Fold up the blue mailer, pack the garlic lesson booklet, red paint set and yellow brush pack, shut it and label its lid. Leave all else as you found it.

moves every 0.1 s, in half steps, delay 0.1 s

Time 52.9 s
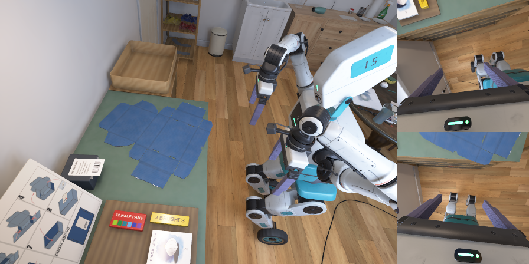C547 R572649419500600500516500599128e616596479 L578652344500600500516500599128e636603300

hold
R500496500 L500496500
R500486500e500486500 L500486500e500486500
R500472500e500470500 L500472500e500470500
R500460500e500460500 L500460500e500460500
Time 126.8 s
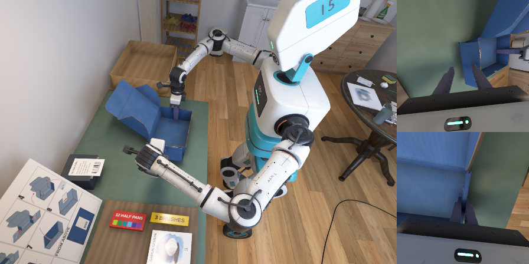C547 R490702457500600500512500599009e534617515 L479685378507583556511444582055e539634304

L509500543502500500500
L516500579e479500520
L517508587502500500500e476500524
L512514579
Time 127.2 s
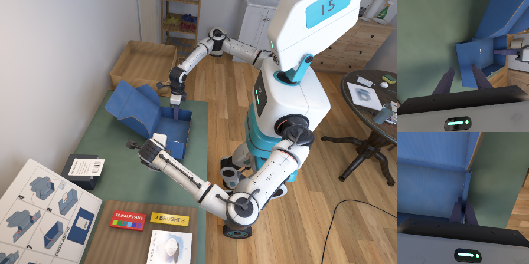C547 R490702457500600500512500599009e534617515 L481685389507582557510443581055e536634307

L509520567
L508522556496500498500
L507522534484500501500
L503522512470502502500
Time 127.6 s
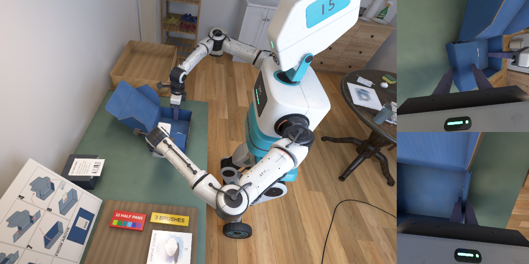C547 R490702457500600500512500599009e534617515 L483689403507583555510444582056e531635313

L502526502464502503500
L500528500462500505500
L500530496462500505500
L498530494462500505500
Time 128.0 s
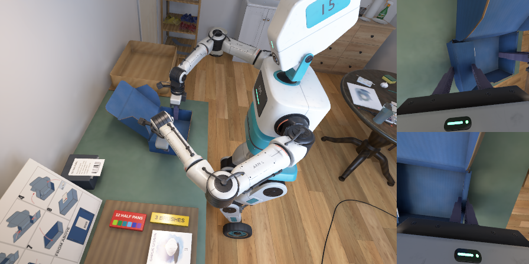C547 R490702457500600500512500599009e534617515 L483694404504595532512468594055e524631323

L497528490464500505500
L497522486468500504500e477482546
L499514482474500502500e485480533
L496506480480500504500
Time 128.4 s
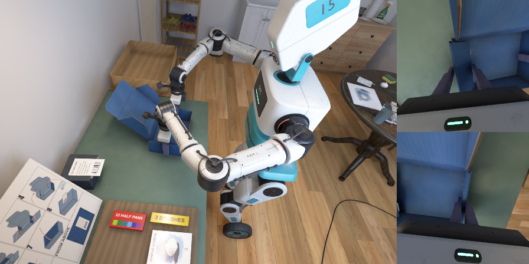C547 R489702457500600500512500599009e534617515 L482699401501600507512493599055e519627332

L499502484488500503500
hold
L500500498
hold
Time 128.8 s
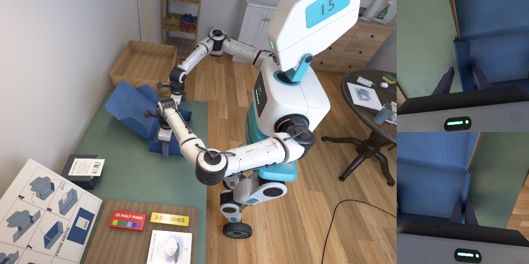C547 R489702457500600500512500599009e534617515 L482700399500600500512500599055e519627333

R500500502500500500510 L500500500500500498460
R500500502500500500507 L500504500500500500460
L500508500500500500460
L500510498
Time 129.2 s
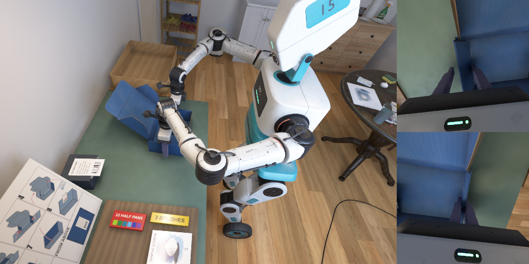C547 R489702457500600500513500599017e534617515 L482700399500600501512500599054e519627333

L500510498498500500462
L500508496
R500492500 L502508502
R500456498 L502510502500500500496
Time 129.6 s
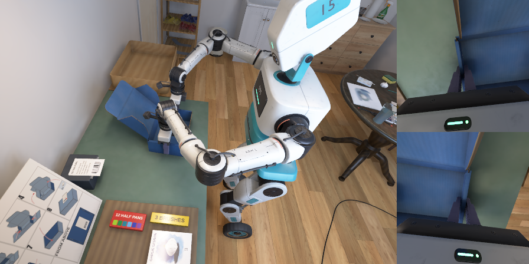C547 R490702457500600500513500599016e534617515 L482701399500600500512500599009e519627333

R500414496e510454505
R500396494498498502500e510446501
R499404484498494506500e510454499
R501440460495488514500e506472498
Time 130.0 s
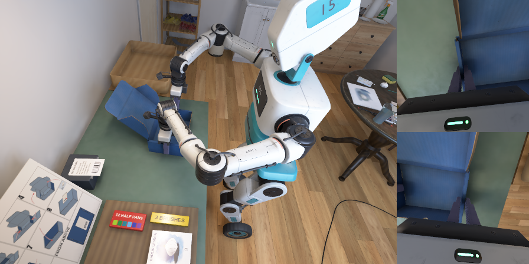C547 R490684456498600499511501599016e536607516 L482701398500600500512501599008e519627334

R503476436490482523500e502486496
R502494428488478525500e500492494
R502498426488478525500
R502500424488478527500
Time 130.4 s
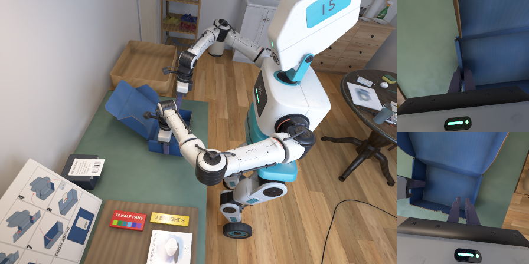C547 R490678443482598491497508600016e536605515 L482701398500600500512501599008e519627334

R502500424488478527500
R502500426488478527500
R502500426488478527500
R502498424488478527500e490502481
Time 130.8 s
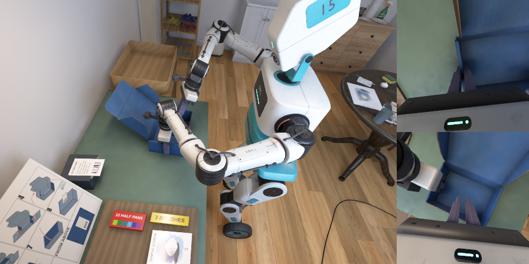C547 R491678426465591479478514597016e534606511 L482701398500600500512501599008e519627334

R504498423488478527500e488506477
R506496425488476527500e488512475
R506496425488476527500e488516477
R504496425486478527500e488518473
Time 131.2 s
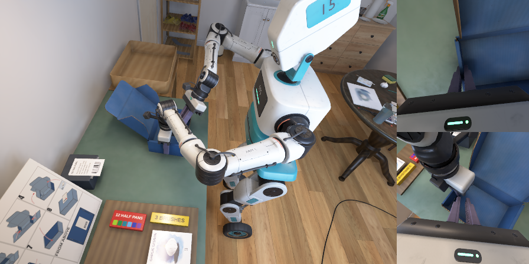C547 R492677409452580465458515590016e531608505 L482701398500600500512501599008e519627334

R505496429488480525500e486526473
R505498456493488515500e491520485
Re498506494
hold
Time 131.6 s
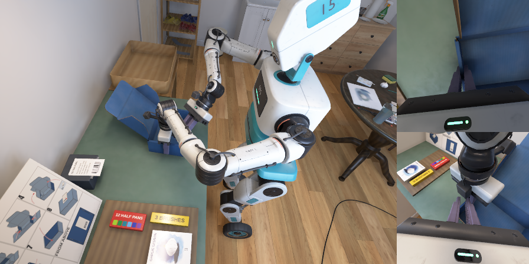C547 R493677397446570454446514583016e529611501 L482701398500600500512501599008e519628334

hold
hold
hold
R498506500500500500484
R498512500
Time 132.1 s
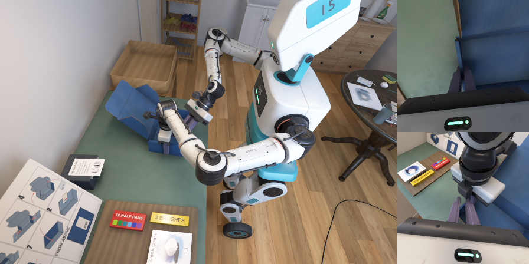C547 R493677397446570454446514583016e529612501 L482701398500600500512501599008e519628334

R500514500
R500512500
R498512500
R498514500
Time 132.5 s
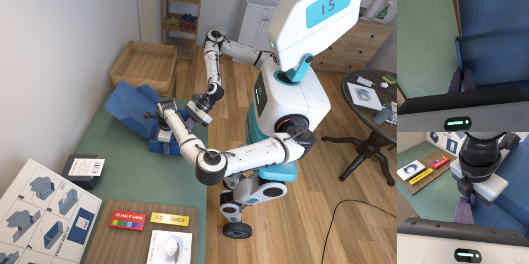C547 R493680397446570454446514583000e529614501 L482701398500600500512501599008e519628334

R500514500
R500518502
R498542506
R499564508
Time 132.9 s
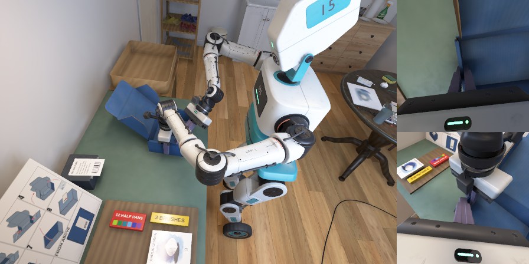C547 R493684397445569453446514583000e528617502 L482701398500600500512500599008e519628333

R501558508e498530498
R501558508506500494500
hold
hold
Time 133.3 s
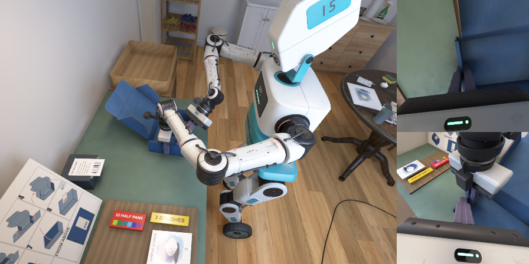C547 R493684397443566450445514582000e529619503 L482701398500600500512500599008e519628334

L502508504502500500510
L502508504502500500508
hold
L498506502500500500500
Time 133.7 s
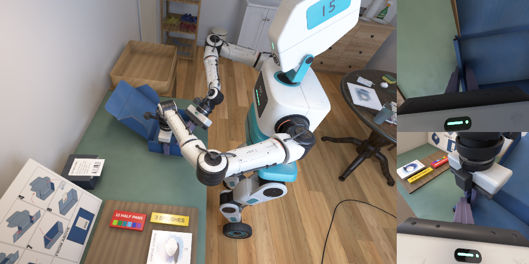C547 R493686398444566451445515582000e529620503 L483702399500600500512500599019e519629333

L496502502
hold
hold
hold
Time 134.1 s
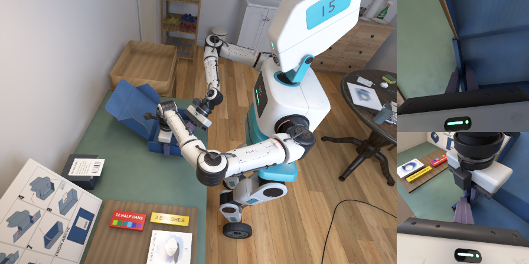C547 R493686398444567451445515582000e529620503 L483702399500600500512500599017e519629333

hold
R498500500 L496498502500500500540
R494460506509502491500 L496492502500500500540
R492436529507506491500e515432513 L498472502500500500540
R495438567507514489500e525436538 L502450502500502500540
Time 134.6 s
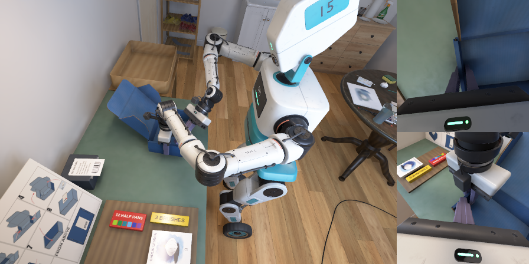C547 R492680399446571454447514583000e530612504 L482701399500600500512500599016e519627333

R495460593509522487500e530452550 L500442502500502500540
R494480603509524485500e532468552 L500442498500500500540
R494488605511524483500e534474554 L500428494500498500540
R494488607511526483500e534480552 L503414486500498500540
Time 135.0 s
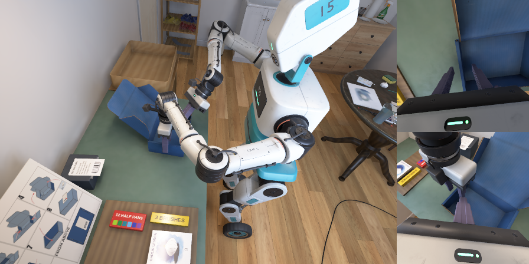C547 R491673420448578467462514591000e538604516 L482688399500600500513500599056e519621333

R496488609511526485500e536482549 L506436451500500500540
R496488607511526485500e538484547 L510468417500500500540
R496488605511526485500e535490541 L512490397500498498540
R496488607511526485500e535490537 L512498395
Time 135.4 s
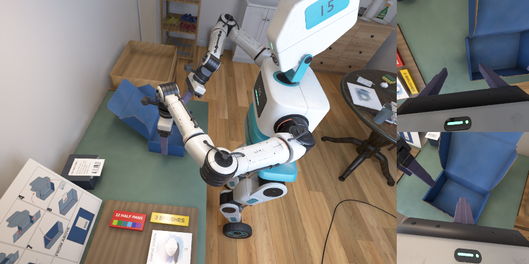C547 R490670443452586482482510598000e546601527 L484676386499600501512500599117e526617320

R496488609511526483500e535490535 L512502397498498500500
R496488607511526483500e533494532 L514502397498496500500
R496488607511526485500e530496528 L514502397
R496486599511524487500e526496522 L512502397500498498500
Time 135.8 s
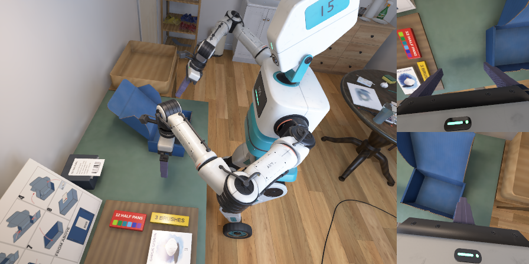C547 R490667466461592497502504600000e554599535 L486676363499600500510500600128e538619305

R499492560507514491500 L512500397
R500498520 L512500397498498500500
L512502397498498500500
L514504397
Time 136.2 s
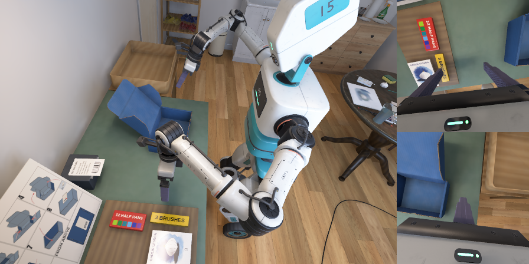C547 R489665477466594503510500599000e556599536 L489676340500600500509500600128e550621295

L512510397500498500500
L512516399500496500500
L512524401
L512530401498498500500
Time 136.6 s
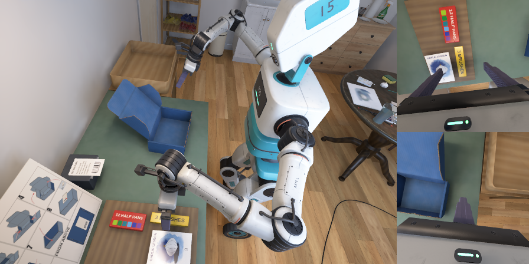C547 R489665477466594504510500599000e556599536 L492678318500600501507499600128e562623289

L513532403
L511532411498498500500
L506520443
hold
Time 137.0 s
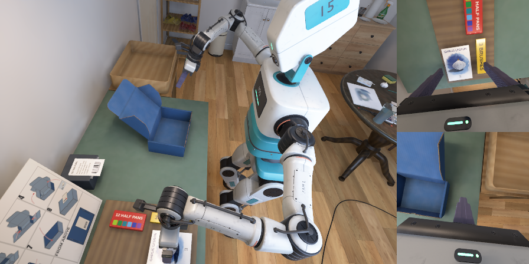C547 R489665477466594504510500599000e556599536 L494685298500600501506499600128e568625286

L498500500
hold
hold
hold
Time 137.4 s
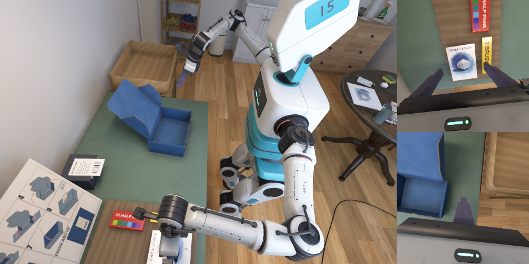C547 R489665477466594504510500599000e556599536 L494686297500600500506500600128e568625286

L500500502
hold
hold
hold
L502524500500500500491
